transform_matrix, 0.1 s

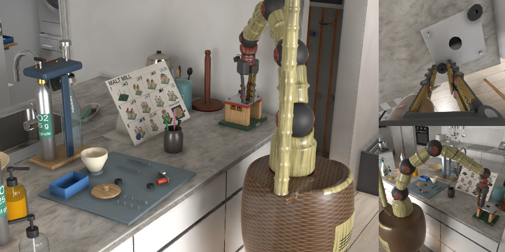R 497 -450 146, 0 0 -100, -29 -96 0, 26. Base. Camera -794 1714 990, 56 -75 -36, -80 -60 0
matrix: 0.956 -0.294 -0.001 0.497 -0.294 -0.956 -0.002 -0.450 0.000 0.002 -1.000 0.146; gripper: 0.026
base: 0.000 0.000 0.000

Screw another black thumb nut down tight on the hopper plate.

matrix: 0.874 -0.487 -0.006 0.496 -0.487 -0.874 0.006 -0.450 -0.009 -0.003 -1.000 0.146; gripper: 0.036
